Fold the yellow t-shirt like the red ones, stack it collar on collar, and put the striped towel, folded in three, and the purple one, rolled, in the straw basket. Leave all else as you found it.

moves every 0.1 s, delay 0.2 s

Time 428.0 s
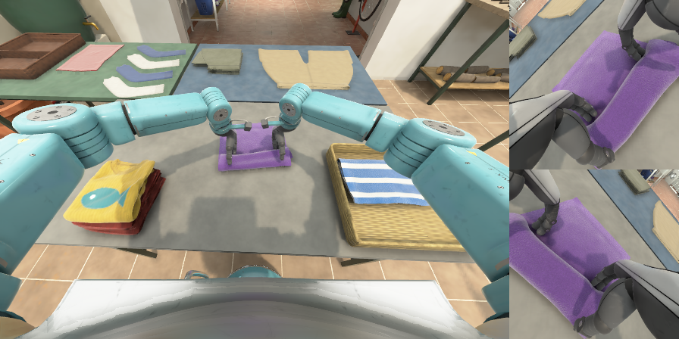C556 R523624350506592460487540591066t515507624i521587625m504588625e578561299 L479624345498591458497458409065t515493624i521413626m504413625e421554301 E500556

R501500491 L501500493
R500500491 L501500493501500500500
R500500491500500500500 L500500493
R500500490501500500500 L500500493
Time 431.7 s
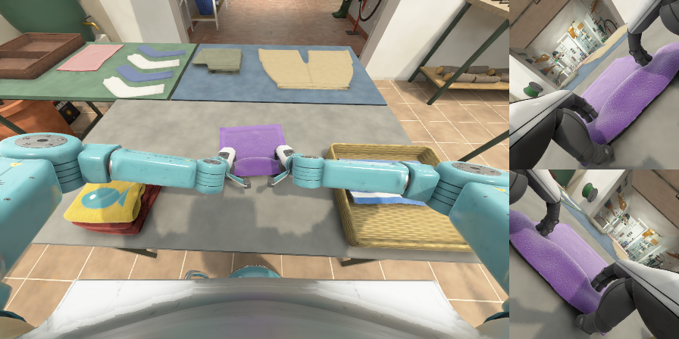C556 R523628337497598518487482597051t515514624i521580625m505581625e598573285 L479628335501598519497519402051t515486624i521419626m504420625e408563293 E500556

R500501501502500500500t502518496i499488498m500494499 L500501500503500500500t501487498i500510498m500505499
R500500500503500500500t503532489i499479494m500489497 L500500500503500500500t502472492i500519495m501510497
R500500500503500501500t504535486i499475492m500486496 L500499501502500500500t504462486i499526492m501515495
R500500501t502525490i500481494m500488497 L499500501502500500500t503470488i499521493m501513496
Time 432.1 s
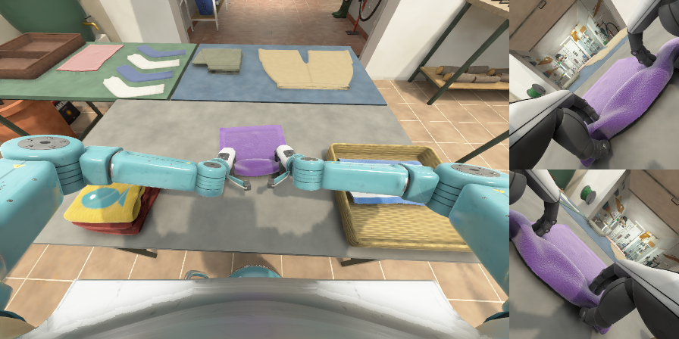C556 R523628338497598522487478597028t516528623i521569625m505573625e598573284 L479628335501597523497523403034t516476624i521428625m504427625e409564293 E500556

Rt501515495i500485496m500493499 L499500501t502483493i499514496m500508498
Rt500508498i500490498m500496500 L499500501t502491498i500508499m500504501
R500499501t499503500i499493499m500497500 Lt501497500i500504500m500502501
R500499502498500499500t499501501i500494499m500497500 L500499502497500500500t501499500i500503500
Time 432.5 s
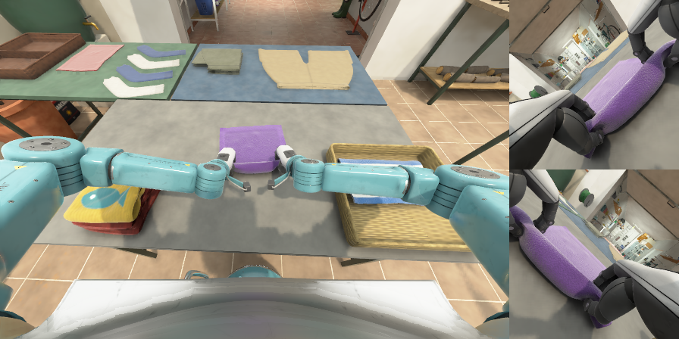C556 R523628338496597524487476596010t517538621i521563624m504565624e599574284 L479628336501597525496525403009t515462621i520439623m505437623e409565292 E500556

R500499503492500498500t498499501i500495499m500498500 L499498503491500500500t500499500i500503500m500502500
R500498503487500498500t499499501i500497500 L499498504487500501500t500500501i500502500
R500497503485500498500t499500500e495485513 L500498503485500501500t500500501i500501501m500501501
R500497503485500498500t499500500i500499500 L501498502485500501500t500500501
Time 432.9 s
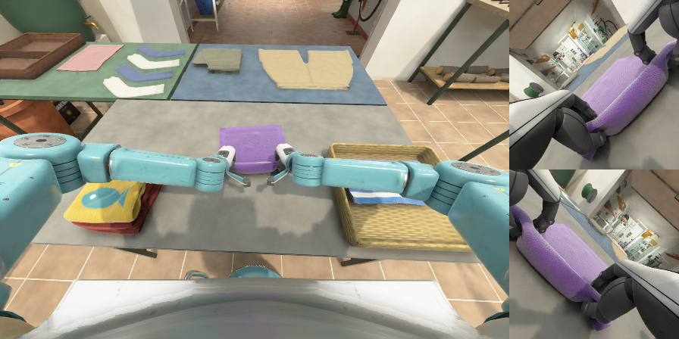C556 R523628339498599514486486598016t517533623i521563625m504565625e597571286 L479627337500599515497515401015t515467623i521438624m504437625e408562293 E500556

R500497503485500498500m500499500 L500497503485500500500i500501500e504486506
R500498503485500498500t499500500 L500497504485500500500m500502500
R500498504486500498500 L500497503485500500500
R499498504486500498500 L501498503485500501500
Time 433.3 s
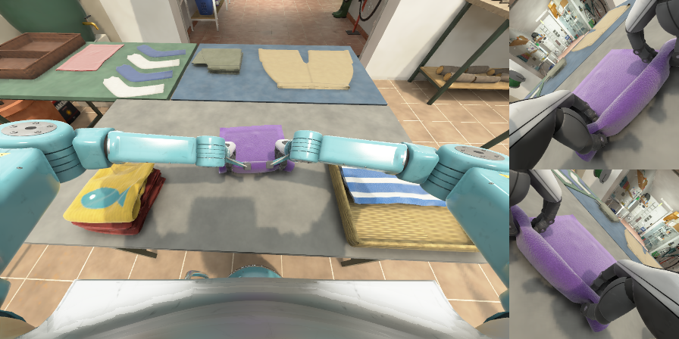C556 R523626339501600494486506599018t516531624i521563625m504565625e595567290 L479627337500600495497495400018t515470625i521437625m504437625e409558295 E500556

R499498504485500498500 L500498504486500501500t500498499
R500499504485500498500t499501500 L500498504486500500500
R500498504486500498500i500499500 L500499504485500500500i500501500
R500499504486500498500t499500500i500500501 L500499504485500501500t501498500
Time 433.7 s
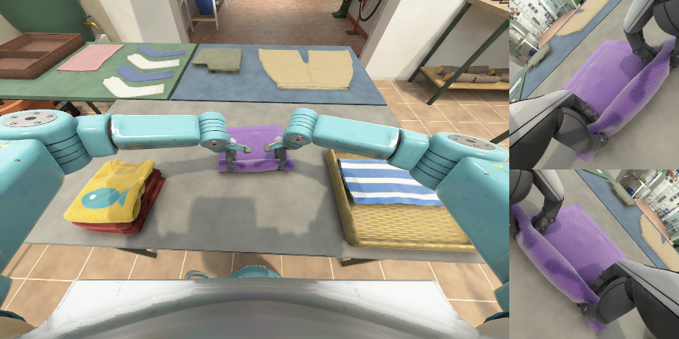C556 R523626340504596473487527595018t516530624i521563625m504564625e590564294 L479626337499597474497474403018t515470625i521437625m504437626e413555298 E500556

R500499504485500498500 L500499504485500501500
R500499504485500498500t500501500 L500499504486500500500
R499499504486500498500i500499499 L500500504486500500500
R499500504486500498500 L500500504485500501500
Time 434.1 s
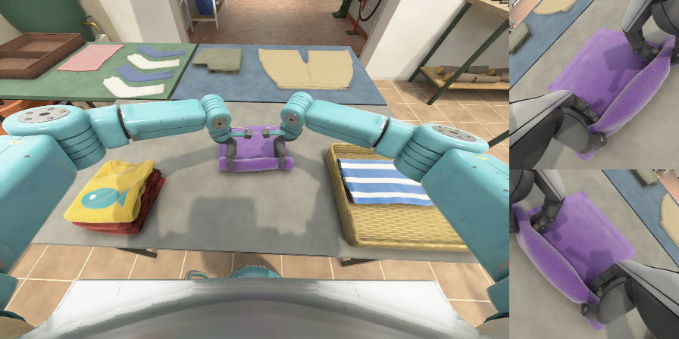C556 R523625341506588453488548587019t515529624i521563626m504564625e582562297 L479625338498588453497453412017t515470624i521437625m504438626e418554300 E500556

R500500504486500498500 L500500504485500501500
R500500505486500497500 L500501504486500501500
R500500505486500497500 L500501505486500501500
R500501503489500498500 L500500504489500501500
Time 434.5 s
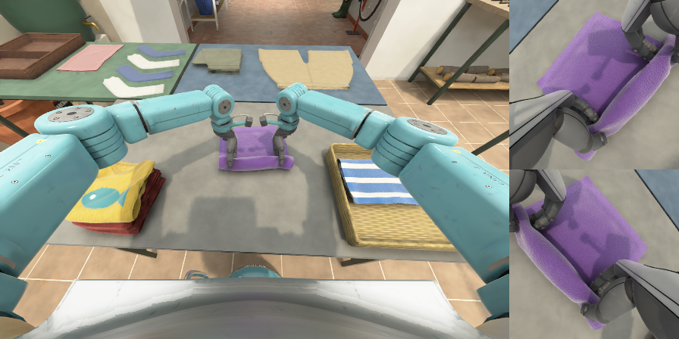C556 R523624342509576435489565575019t515530625i521563625m504564625e571561300 L479625339498576435497435424017t515470625i521437625m504438626e427555302 E500556

hold
R500500500
hold
L500500500500500500500
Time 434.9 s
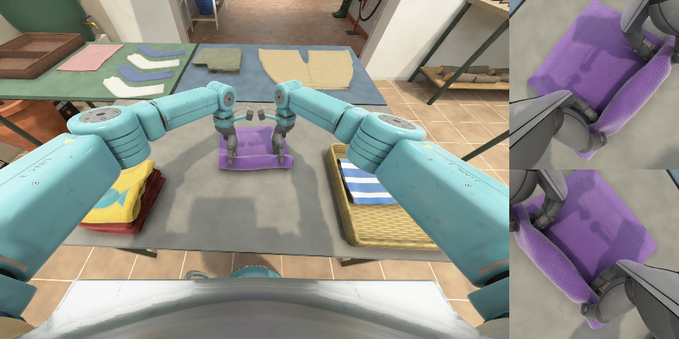C556 R523624342510567426490574566019t515530624i521563625m504564625e558559302 L479624340497567426498426433017t515469625i521437625m504438626e438557302 E500556

hold
R501500501 L500500501
R500500504503500501500t500499500i500502500m500502500 L499500503503500500500t500502500i500498500m500498500
R499500508506500501500t500495500i500506500m500505500 L499500506507500500500t500506500i500494500m500493500
R500501510508500501500t500492500i500509500m500508500 L499500509508500500500t500509500i500491500m500490500
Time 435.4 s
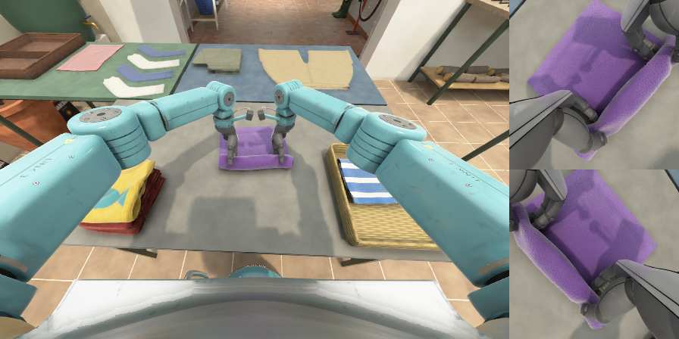C556 R523624343511567427491574567019t515530625i521563625m504564625e558559302 L479624340497568426497426432017t515469625i521437625m504438626e438557302 E500556

R500500510508500501500 L499500510508500499500
R500500510509500502500 L500500510509500499500e491495501
R499500510510500502500 L499500510509500500500e492494501
R500500509509500501500 L499500510508500500500
